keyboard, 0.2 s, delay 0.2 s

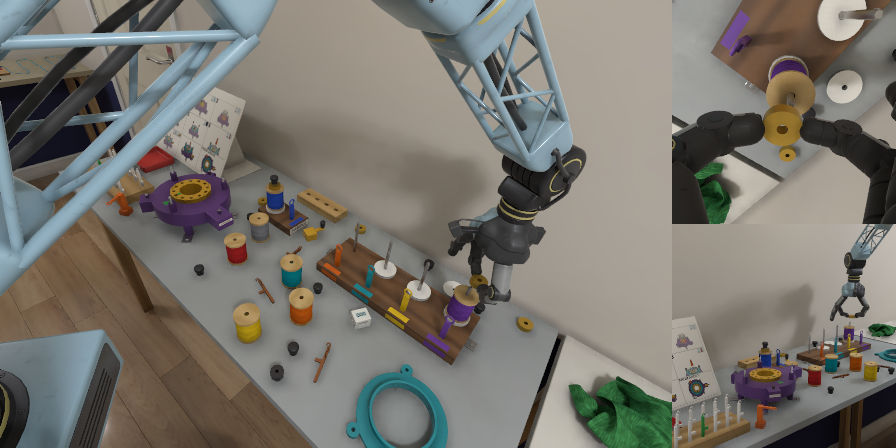R 330 494 448, 0 100 1, 7 -1 100, 28, tips 0 -28 158, 30 95 176, 0 23 160, -30 95 176. Base. Camera 645, 5 63 78, 100 -8 0

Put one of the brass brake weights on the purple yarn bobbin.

> f3 x15
